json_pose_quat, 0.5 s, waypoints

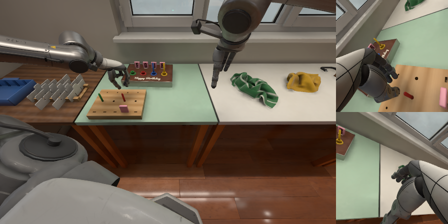R 559 53 247, 0 0 -100, 100 0 0, 104, tips 9 -10 133, 25 112 135, 7 113 135, -11 113 131. L 484 462 125, 1 0 -100, -95 32 -1, 18, tips 16 -33 134, 26 -68 135, 7 -68 136, -11 -43 71. Base. Camera 125 36 487, 61 29 -74, 43 -90 0
{"right": {"position": [0.559, 0.053, 0.247], "rotation": [0.000, -0.707, -0.707, 0.002], "gripper": 0.104, "thumb": [0.009, -0.010, 0.133], "index": [0.025, 0.112, 0.135], "middle": [0.007, 0.113, 0.135], "ring": [-0.011, 0.113, 0.131]}, "left": {"position": [0.484, 0.462, 0.125], "rotation": [0.006, -0.581, 0.814, -0.003], "gripper": 0.018, "thumb": [0.016, -0.033, 0.134], "index": [0.026, -0.068, 0.135], "middle": [0.007, -0.068, 0.136], "ring": [-0.011, -0.043, 0.071]}, "base": [0.000, 0.000, 0.000]}

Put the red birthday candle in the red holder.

{"right": {"position": [0.560, 0.054, 0.247]}, "left": {"position": [0.468, 0.462, 0.107], "rotation": [0.003, -0.580, 0.814, -0.003], "thumb": [0.016, -0.034, 0.134], "middle": [0.007, -0.068, 0.135], "ring": [-0.010, -0.043, 0.071]}}
